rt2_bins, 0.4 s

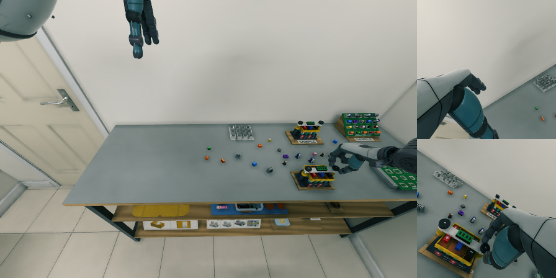R 554 -565 112, 1 0 -100, 100 0 1, 5, tips 12 40 153, 31 77 155, 9 55 93. L 656 159 552, 0 0 -100, -100 0 0, 119, tips 21 14 152, 30 -130 154, 6 -130 154. Base. Camera 187 -1 648, 72 -1 -70, -2 -100 0

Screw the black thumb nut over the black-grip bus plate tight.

0 128 128 128 128 128 128 227 124 118 129 129 138 130 128 128 128 128 128 128 128 128 128 0 128 128 128 128 128 128 128 128 128 128 128 128
